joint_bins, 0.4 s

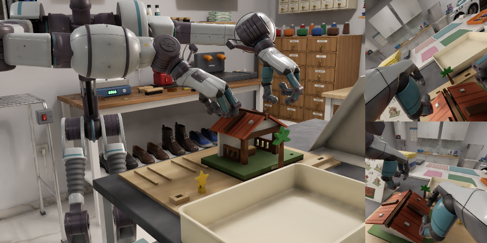R joints 111 5 -95 102 46 -56 98, 597 375 161, -12 43 -89, 93 36 5, 15, tips 24 33 133, 26 83 135, 9 54 92. L joints 3 85 23 121 52 -67 57, 624 540 190, 9 4 -100, -92 -37 -10, 15, tips 24 -33 133, 26 -83 135, 9 -55 92. Torso joints 469. Camera 1518 12 396, -94 24 -24, 26 97 -3

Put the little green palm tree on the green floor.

136 138 121 138 132 136 106 31 128 128 128 128 128 128 128 128 128 86 187 138 113 138 148 190 33 128 128 128 128 128 128 128 128 128 129
